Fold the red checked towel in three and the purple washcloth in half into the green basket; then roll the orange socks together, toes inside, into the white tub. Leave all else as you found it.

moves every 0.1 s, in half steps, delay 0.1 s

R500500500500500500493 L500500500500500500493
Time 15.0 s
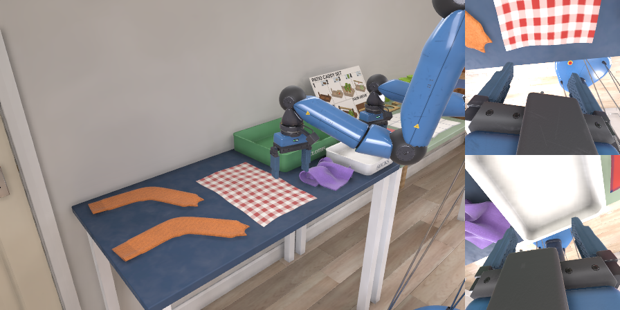C525 R626641573500600500592500539094e689588524 L538630494500600500592500539094e607596463

R489496489500484500500 L503500510500516500500
R471492472503460500486 L507502523500540503486
R459488461504446498500 L510502533502554504500
R456488458504442498479 L511502534502558504493
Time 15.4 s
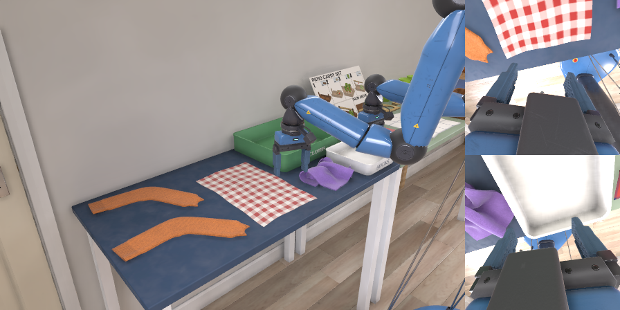C525 R622640569500600501583499556094e687588523 L539630498499600500598501520080e608596463

R455488460503442500500 L510502536502558504500
R455488460503442500472 L510504536503558502493
R456488458503442500500 L513504535502558501500
R458488460504442498492 L513502535500558503493
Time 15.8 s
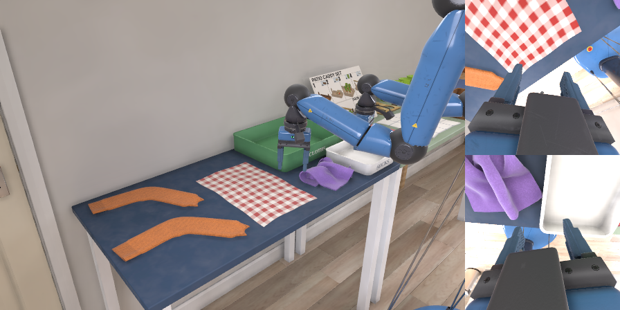C525 R612638560500600504550496587066e683587520 L542631506497600503597503475066e608596464

R458488460504442498500 L510502536502558504500
R456486458503442500493 L510502536502558504493
R456488458503442500500 L513502535502558504500
R456488458503442500493 L511504534503558502493
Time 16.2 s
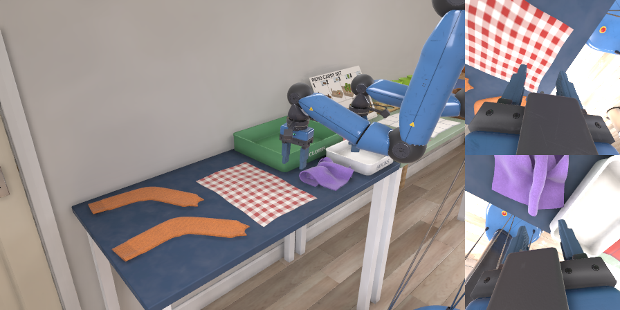C525 R603635551499600507507493600052e678585517 L544632514496600505576506436052e608596466

R456488458503442500500 L511504534503558502500
R456488458504444498500 L513502535500556503500
R468490470501458498500 L509502527500542503500
R487496487500482500500 L503500512502518501500
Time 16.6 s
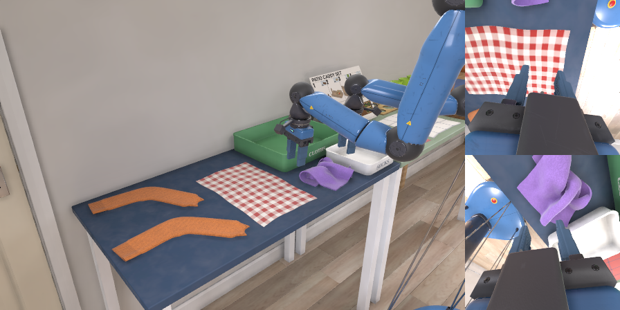C525 R593633542497600508465491593045e672582514 L547632522496600507543508410045e608596468

hold
hold
L501500498500500500500
R500498500500500500500
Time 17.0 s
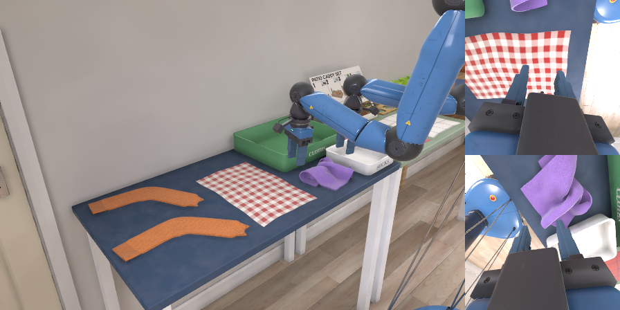C525 R593632541496600508461491592045e671582514 L547632522497600508539509408045e608596468

R500500500
R500512500e500512500 L500510500e500512500
R500528500e500528500 L500526500e500528500
R500536500e500538500 L500536500e500538500
R500532500e500536500 L500534500e500536500
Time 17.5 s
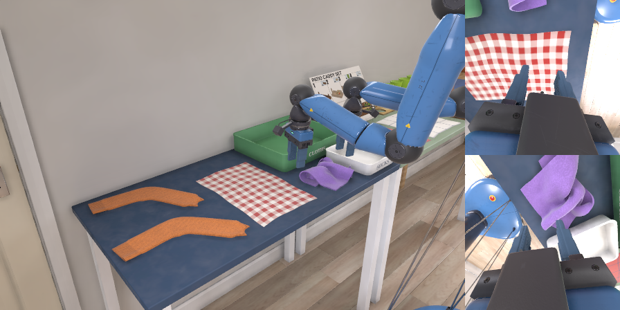C525 R593636541496600508461491592045e671585514 L547636522497600508539509408045e608599468

R500522500e500524500 L500522500e500524500
R500508500
hold
hold
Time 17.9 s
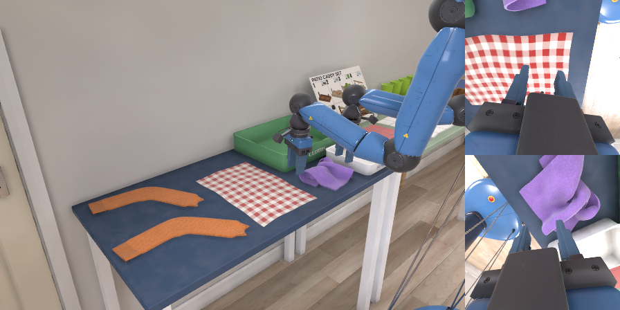C525 R593641542496600508461491592045e671590514 L547641522497600508539508408045e608604468

hold
hold
B501501502
B506502507
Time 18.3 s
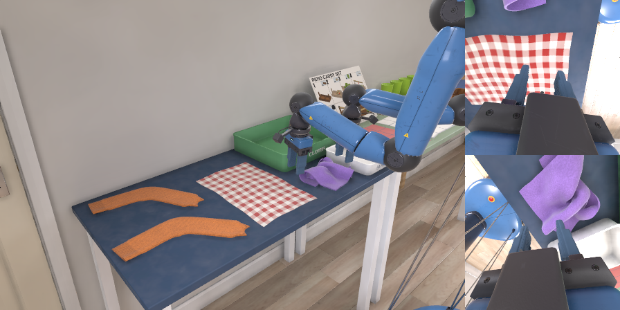C525 R593640541496600508461491592045e671590514 L547641522497600508539509408045e608604468

B513505515
B519509523
B525512530
B529513535
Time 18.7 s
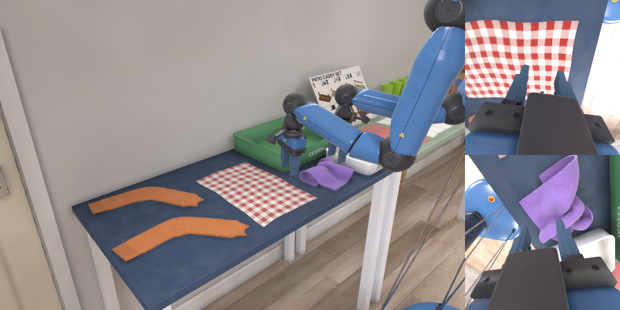C525 R584640541496600508456491589045e665590517 L539640519496600508544509410045e603604469

B532514539
B533515540
B532515540
B530514538
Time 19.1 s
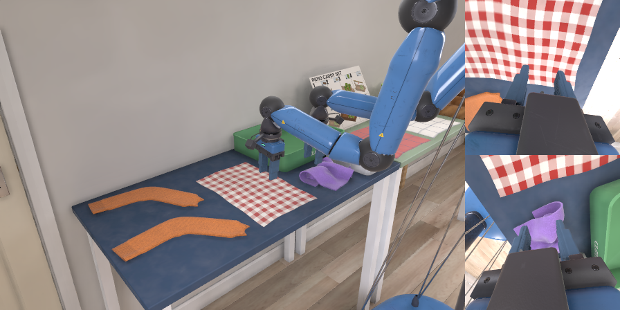C525 R562641540495600507446491584045e647590525 L521641513495600507554508416045e591604470

B527513534
B523510528
B517507522
B511505514
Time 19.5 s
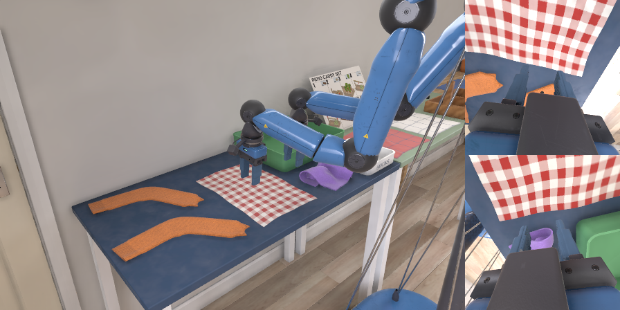C525 R545641537495600507438491578045e630590530 L506641506495600507562508422045e581604470

hold
hold
R503504500500500500500 L503502500 B500500500
R498536506497500498500 L499536507497500498500
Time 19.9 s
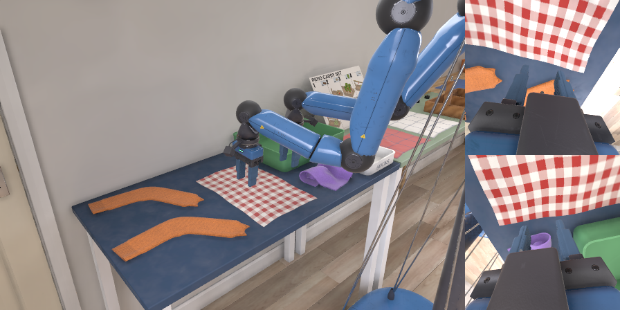C525 R543641536494600507437491577045e626590531 L505641504495600507563509423045e578604469

R493570512492500494500 L493572512492500494500
R491586515491500493500 L491586515491500493500
R492580514492500494500 L493580515492500494500
R498562506 L498562509
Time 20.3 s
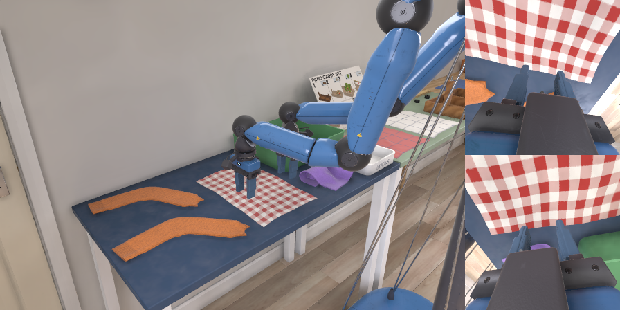C525 R541656538499600501436498577045e622587533 L503656507499600501563501423045e576603471

R500544503 L502542501
R503532500 L503530500
R501522498 L501524498
R500514500 L500514500
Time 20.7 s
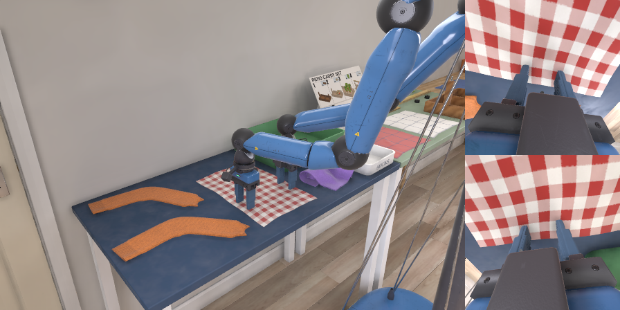C525 R542665539500600501436499577045e618584534 L503665507500600500563500423045e575603472

R496504502500500500485 L499504502500500500485
R496504505 L498504503
R495504506500500500490 L495504506500500500490
R494504508500500500490 L494504508500500500490
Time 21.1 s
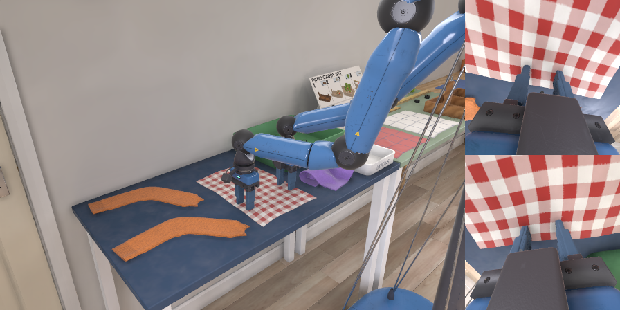C525 R541666539500600500436500577036e617583534 L503666508500600500563500423034e575603472

R494504508500500500490 L494504508500500500490
R494504508500500500490 L493504509500500500490
R494504508500500500490 L493504509501500498490
R496504505500500500490 L496504505501500498490
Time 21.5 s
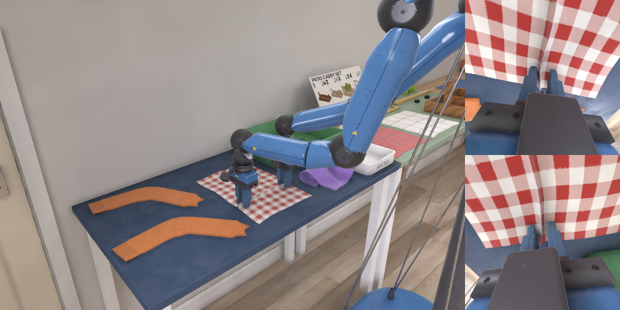C525 R540666540500600500436500577020e615581535 L502666509499600500564500423020e573602473

R500504503500500500490 L499504502500500500490
R502504501500500500490 L500504500500500500494
R502504501500500500490 L500504500500500500495
R500504500500500500494
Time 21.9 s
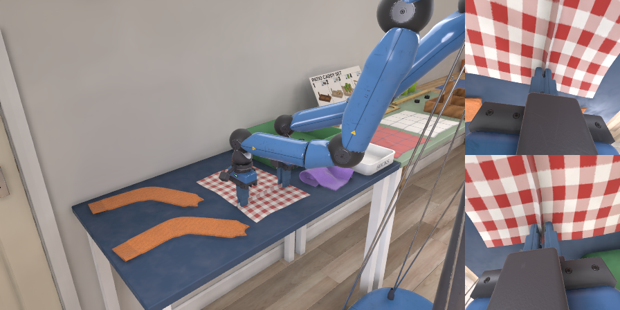C525 R539666541500600500437500577011e614580536 L501666510499600500563500423003e572602474

R500504500500500500493 L501504498
R501504498500500500493
R501504498500500500493
hold
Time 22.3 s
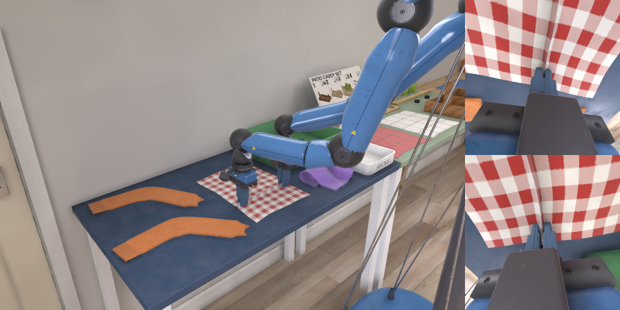C525 R539666541500600500437500577004e614581536 L501666510499600500563501423003e572602474

R502504501500500500495
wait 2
R495484506503500502500 L496484505504500501500
R489460514508500506500 L490460513508500506500
R482432524514500511500 L480432522514500511500
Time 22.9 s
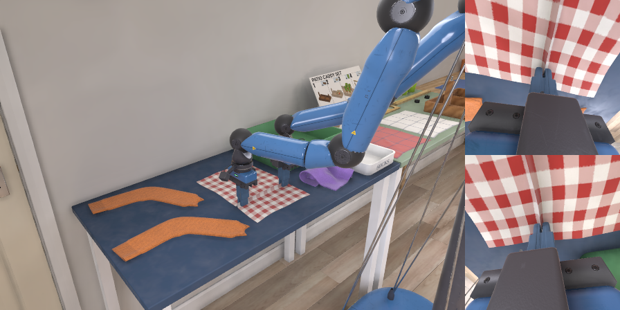C525 R539665542499600501437498577003e616582536 L501665510499600501563502423003e573602473

R477412530519500515500 L474412533519500515500
R471402538522500517500 L469400539522500517500
R466400544525500520500 L466400544525500520500
R460402548527500521500 L462402546527500521500
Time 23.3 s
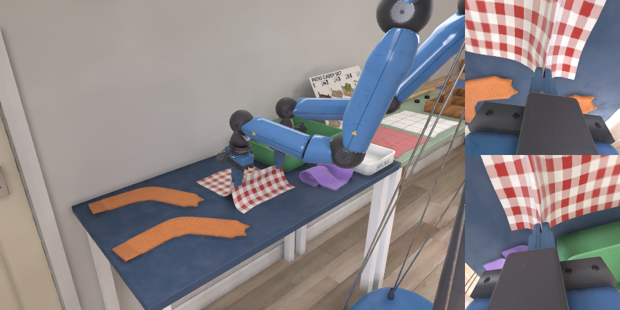C525 R534647548488598514438482576003e620586535 L495647517488598514562519424003e573602473

R459402549528500522500 L459404549526500522500
R459402552528500522500 L459402552526500522500
R465402554528500522500 L463402555527500521500
R472402559528500522500 L472404559528502522500
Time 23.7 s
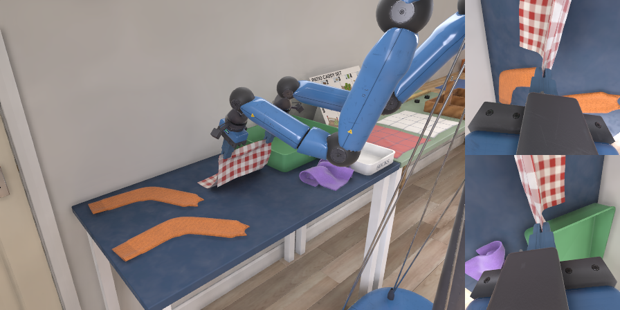C525 R525625559472590533443457570003e620585535 L487625528472590533557543430003e570601475

R481402564528500522500 L482404562528502522500
R494406569527500521500 L496406568525500520500
R509412573522502517500 L509412573522500517500
R527422576516502512500 L525422575516500512500
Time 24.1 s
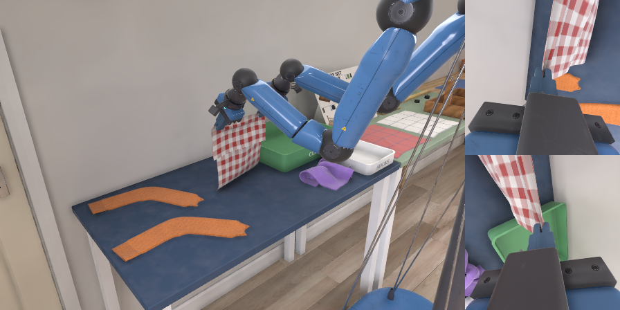C525 R520604573459576550452435558003e620585536 L482604542459576550548565441003e566600478

R538430578513500510500 L539428576513500510500
R549440576511500509500 L551438578510500510500
R558448578511500509500 L558448578511500509500
R565458579511500509500 L565458579511500509500
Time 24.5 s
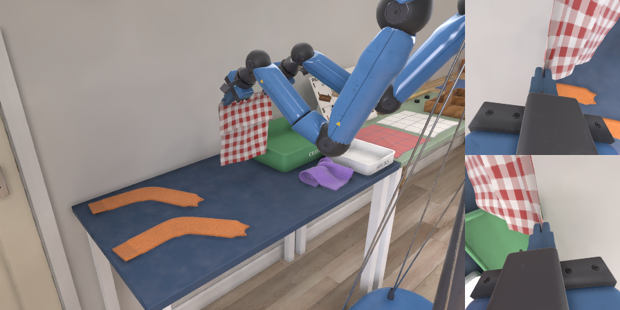C525 R528588590453567557458426552003e624588542 L490588559453567557542574448003e566598485

R571466578511500509500 L569466577511500509500
R574478578 L575478576
R577490577 L578490576
R578502576498500499500 L579500574498500499500
